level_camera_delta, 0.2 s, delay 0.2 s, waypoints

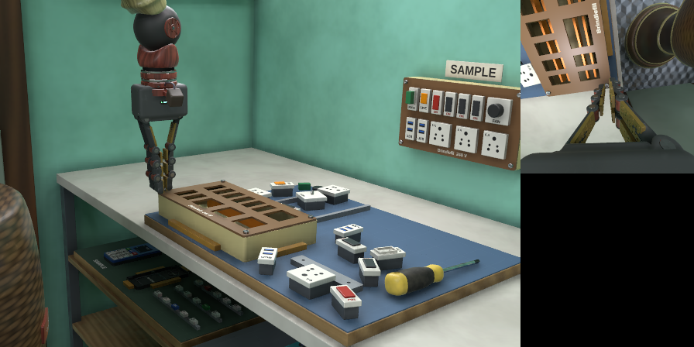R -177 294 1079, 1 100 1, -86 1 -51, 8. Camera 380, 1 25 97, 100 -2 0

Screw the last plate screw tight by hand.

R506499500500614501499
